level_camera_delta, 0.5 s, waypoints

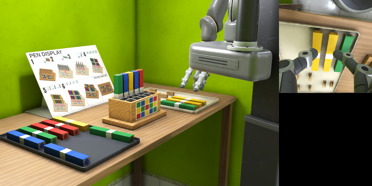R 272 331 1478, -14 99 3, -51 -5 -86, 34, tips 0 -30 176, 30 125 157, 0 28 178, -30 125 156. Base. Camera 433, 0 24 97, 100 0 0

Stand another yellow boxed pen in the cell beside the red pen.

R526533510501500500501t500501500i500500500m500499500r500499500
